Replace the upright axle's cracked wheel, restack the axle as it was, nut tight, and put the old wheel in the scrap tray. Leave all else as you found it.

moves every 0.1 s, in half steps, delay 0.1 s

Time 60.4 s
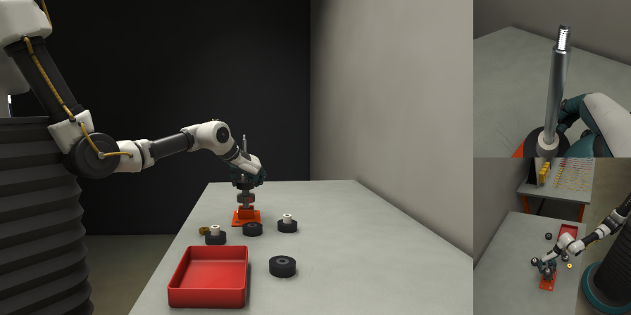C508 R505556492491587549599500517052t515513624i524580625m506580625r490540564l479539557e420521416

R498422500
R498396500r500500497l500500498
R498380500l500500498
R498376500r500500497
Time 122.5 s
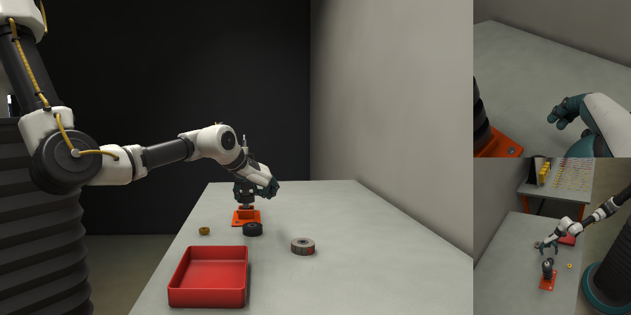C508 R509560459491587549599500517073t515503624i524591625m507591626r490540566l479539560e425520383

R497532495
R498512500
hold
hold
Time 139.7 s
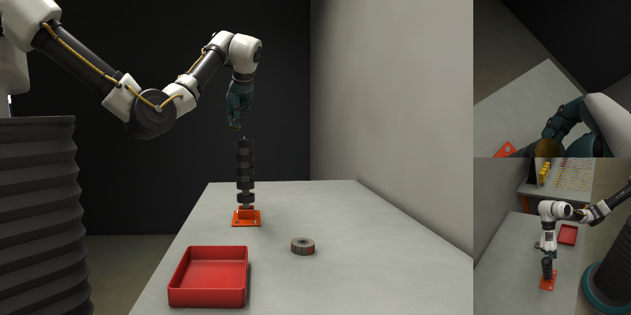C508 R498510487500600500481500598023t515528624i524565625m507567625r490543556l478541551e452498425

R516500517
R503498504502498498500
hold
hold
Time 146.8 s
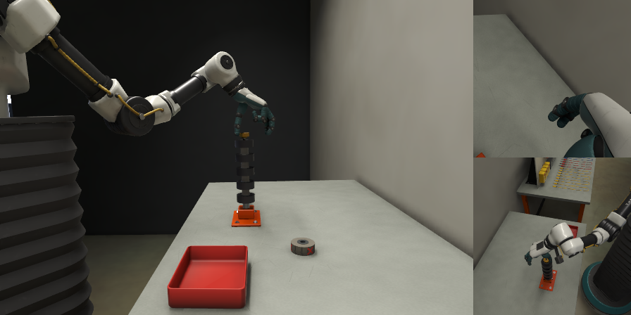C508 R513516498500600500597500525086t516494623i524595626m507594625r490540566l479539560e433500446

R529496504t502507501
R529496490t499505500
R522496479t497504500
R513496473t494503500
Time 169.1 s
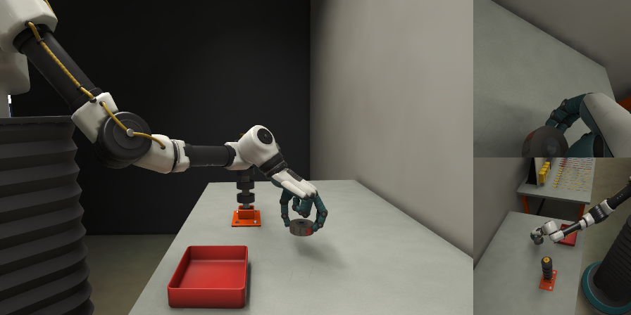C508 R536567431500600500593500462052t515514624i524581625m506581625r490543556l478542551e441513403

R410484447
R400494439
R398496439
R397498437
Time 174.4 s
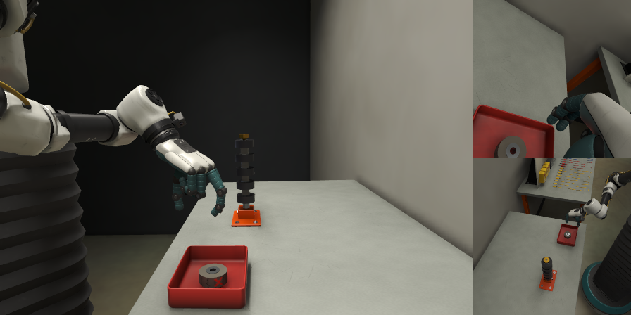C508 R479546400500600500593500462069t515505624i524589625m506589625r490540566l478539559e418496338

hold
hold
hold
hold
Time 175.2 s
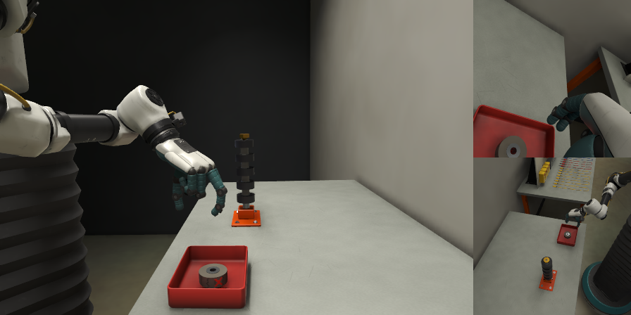C508 R479546400500600500593500462069t515505624i524589625m506589625r490540566l478539559e417497338

done
